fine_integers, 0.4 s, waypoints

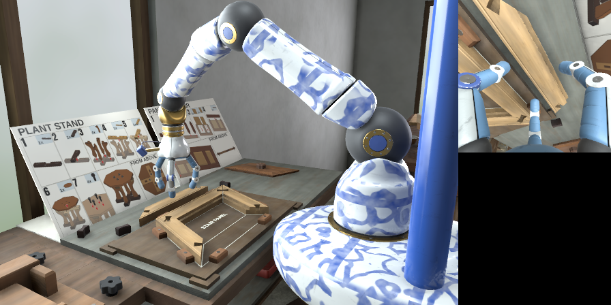R 599 -10 872, 0 0 -100, 58 -82 0, 84, tips 0 -50 146, 43 25 147, -43 25 146. Base. Camera -128 702 1209, 59 -78 -23, -80 -60 -1
59942,-1039,87167,-29927,-9533,-77,8385,0,-5016,14640,4314,2476,14667,-4307,2515,14635,0,0,0

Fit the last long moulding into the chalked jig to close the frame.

59901,-1016,86498,-29929,-9530,-78,8372,0,-4965,14640,4291,2474,14669,-4252,2476,14637,2,-6,0
